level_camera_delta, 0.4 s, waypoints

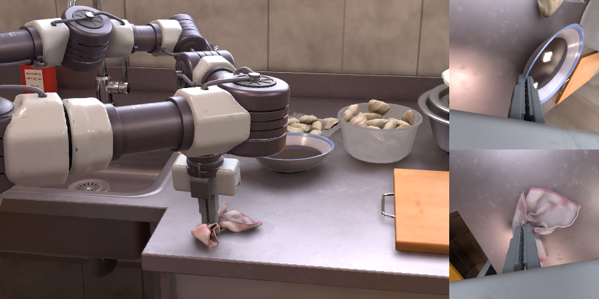R -35 627 1204, 4 99 15, 96 0 -26, 3. L 60 592 1495, 52 82 -24, 74 -57 -34, 2. Camera 627, -1 37 93, 100 2 0

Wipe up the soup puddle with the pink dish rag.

R551503492501500500497 L501500500500501500498
